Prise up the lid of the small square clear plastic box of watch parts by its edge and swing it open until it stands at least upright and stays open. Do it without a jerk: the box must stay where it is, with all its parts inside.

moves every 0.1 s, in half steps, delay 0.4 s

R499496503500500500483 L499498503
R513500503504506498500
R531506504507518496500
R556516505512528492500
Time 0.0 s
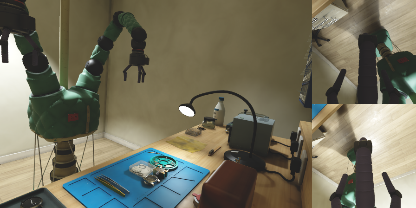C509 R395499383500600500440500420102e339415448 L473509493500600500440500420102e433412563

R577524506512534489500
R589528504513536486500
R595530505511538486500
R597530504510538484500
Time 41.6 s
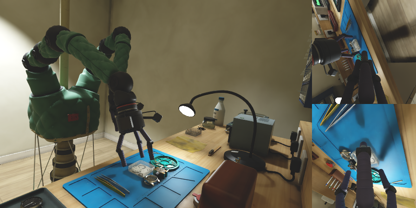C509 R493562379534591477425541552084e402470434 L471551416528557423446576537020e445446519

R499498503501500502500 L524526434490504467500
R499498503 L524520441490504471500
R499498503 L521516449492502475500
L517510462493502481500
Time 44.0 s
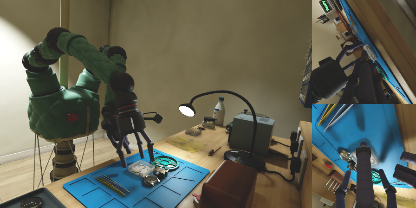C509 R493563379532592477424539552084e403472434 L479560392541530414487595527020e444475501

R498512505 L509506487
R497508504 L509506487
R497506504 L507504487
L507502487
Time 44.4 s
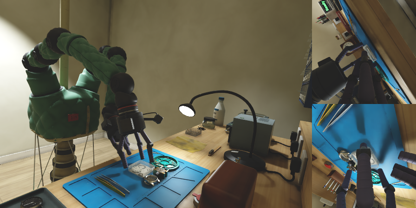C509 R493563379532592478424539552079e403472434 L479561392541530414487595527020e444476501

R497500504500500500479 L506502490
L504500491
L504500494
L501502497
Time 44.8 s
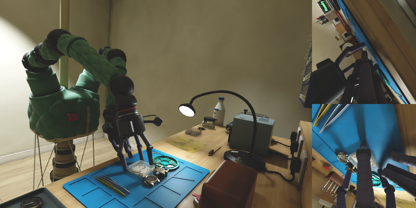C509 R493565380532592478424539552079e404473434 L481563389541530414487595527020e444479500

R499500503500500500500 L503500496
hold
hold
hold
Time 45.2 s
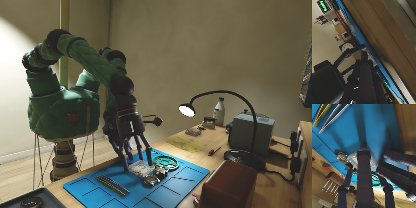C509 R493565380532592478424539552072e404473434 L482564387541530414487595527020e444481499

hold
hold
hold
hold
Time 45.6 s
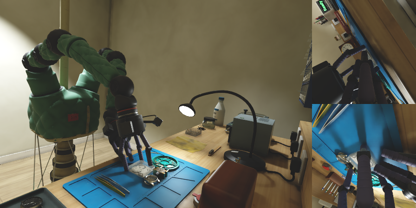C509 R493565380532592478424539552071e404474434 L482564387541530414487595527020e444482498

hold
hold
hold
hold
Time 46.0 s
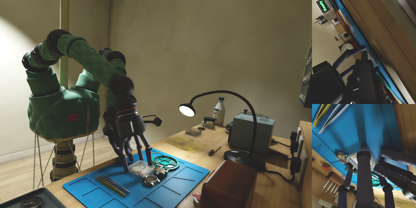C509 R493565380532592478424539552071e404474434 L482564387541530414487595527020e444482498

hold
hold
hold
hold
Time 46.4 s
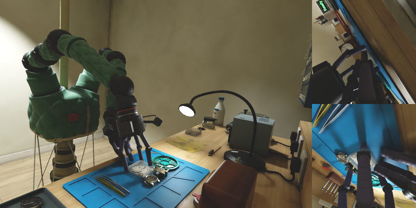C509 R493565380532592478424539552071e404474434 L482564387541530414487595527020e444482498

hold
hold
hold
hold
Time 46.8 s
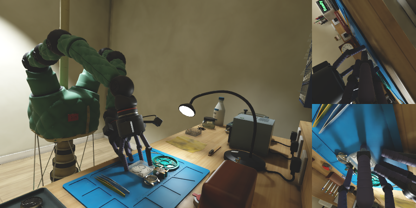C509 R493565380532592478424539552071e404474434 L482564387541530414487595527020e444482498

hold
hold
hold
hold
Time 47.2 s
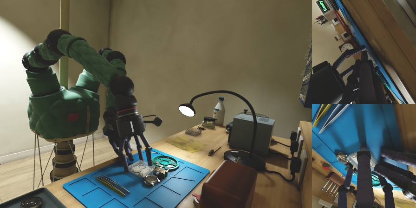C509 R493565380532592478424539552071e404474434 L482564387541530414487595527020e444482498

hold
hold
hold
hold
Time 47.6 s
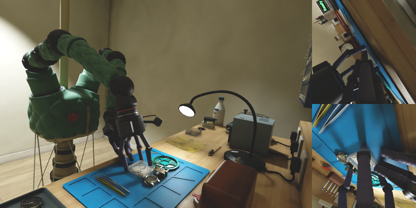C509 R493565380532592478424539552071e404474434 L482564387541530414487595527020e444482498

hold
hold
hold
hold
